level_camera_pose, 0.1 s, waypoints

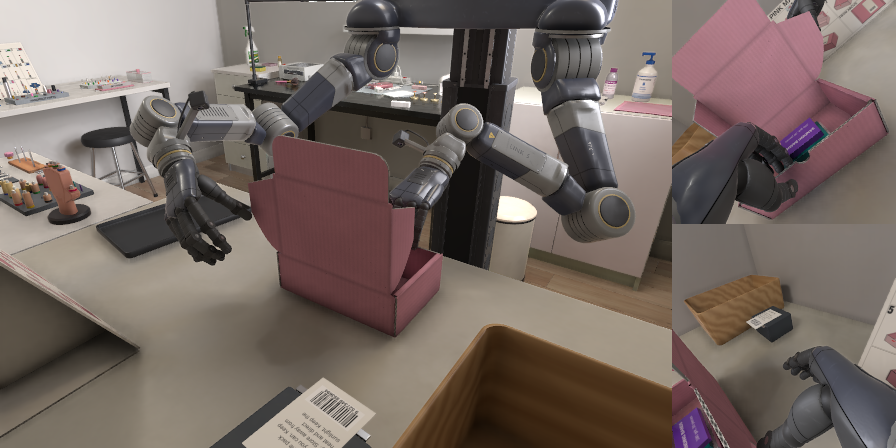R -167 325 635, 71 70 -8, -15 5 -99, 93, tips 15 -7 124, 21 101 125, 4 101 125, -13 101 122, -27 99 105. L 100 393 709, -16 97 -18, 65 24 72, 15, tips 15 -32 125, 21 -62 126, 4 -62 125, -12 -63 121, -28 -65 109. Base. Camera 1242, -1 45 89, 100 2 0
R458581409571570492485505401093t500500500i500500500m500500500r500500500l500500500 L525598427484597482565524572015t500500500i500500500m500500500r500500500l500500500 B500500500

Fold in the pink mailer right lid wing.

R458581409571570493486504401086t500506500i500494500m500494500r500494500l500495503 L525598427484597482565524572009t500494500i500506500m500505500r500504500l500505500
